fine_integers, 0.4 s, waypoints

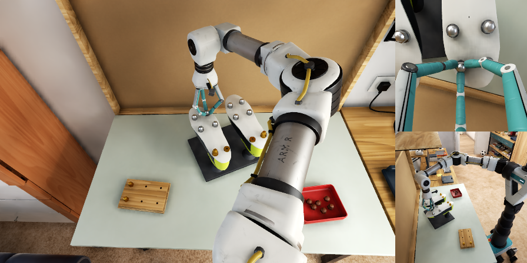R 647 -317 184, 0 0 -100, 44 90 0, 13, tips 0 -13 199, 10 6 199, -12 6 199. Camera 39 -208 852, 61 -6 -79, -19 -98 -7
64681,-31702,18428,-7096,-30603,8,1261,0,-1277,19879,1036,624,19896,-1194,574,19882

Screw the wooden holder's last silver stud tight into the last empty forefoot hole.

64680,-31659,18387,-13668,-28269,0,0,0,-237,19535,-451,-73,19326,193,-129,19344
